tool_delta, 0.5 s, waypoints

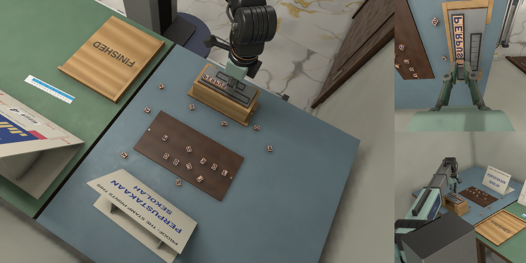R 144 621 394, 0 100 0, 51 0 86, 15. Camera 743, 7 92 37, 100 -7 0

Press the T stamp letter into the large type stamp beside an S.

R502500510500500498485
